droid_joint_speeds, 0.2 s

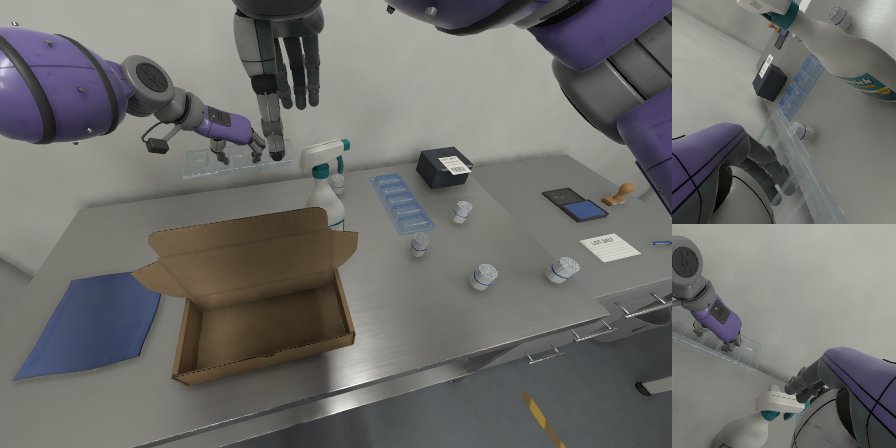R joints 129 10 -65 107 70 -115 87, 442 57 376, 0 0 -100, 100 0 0, 96, tips 15 -12 123, 21 106 124, 4 106 125, -13 107 122. L joints -47 139 57 68 139 -36 -81, 681 218 178, 43 11 -90, -24 97 0, 48, tips 16 -8 124, 23 -72 125, 6 -71 125, -10 -43 55. Torso joints 416. Base. Head 0 47. Camera 171 1 497, 68 0 -73, 0 -100 0

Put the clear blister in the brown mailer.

[0.00, -0.01, 0.00, -0.01, 0.00, 0.00, 0.00, 0.00, 0.000, 0.000, 0.000, 0.000, 0.000, 0.000, 0.000, 0.000, 0.000, 0.000, 0.000, 0.000, 0.00, 0.00, 0.01, -0.01, 0.00, -0.01, -0.01, 0.65, 0.000, 0.000, 0.000, 0.000, 0.000, 0.000, 0.000, 0.000, 0.000, 0.000, 0.000, 0.000, 0.000, 0.000, -0.092, 0.18, 0.00, 0.00]
